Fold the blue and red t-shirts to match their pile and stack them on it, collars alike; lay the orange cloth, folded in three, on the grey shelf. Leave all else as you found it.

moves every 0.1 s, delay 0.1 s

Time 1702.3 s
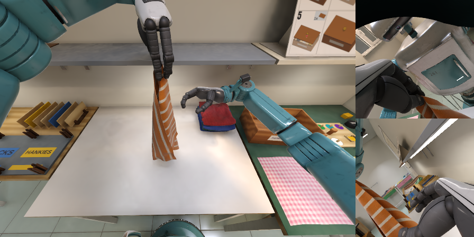C546 R511567325436514424423500564044t515517624i521576625m504576625e592573283 L490528307510597476463526589000t515457624i522450626m505452625e434510294 E500546

hold
hold
hold
hold
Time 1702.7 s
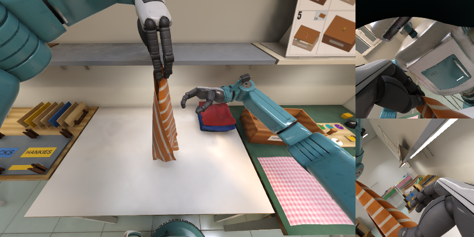C546 R511567325436514424423500564044t515517624i521576625m504576625e592573283 L490528307510597476463526589000t515457624i522450626m505452625e434510294 E500546

hold
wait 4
R497500499500499500500
R495499497500498500500
R492498494500497500500
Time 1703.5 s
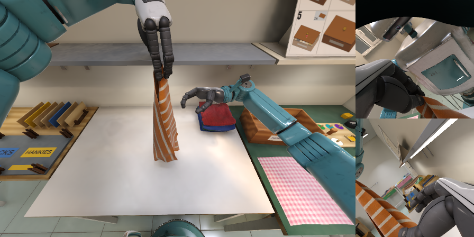C546 R510566325437514424423500564044t515517624i521576625m504576625e591573283 L490528307510597476463526589000t515457624i522450626m505452625e434510294 E500546

R490498492500496500500
R490498492500496500500
R491498491500496500500
R492498490500496500500e498498502
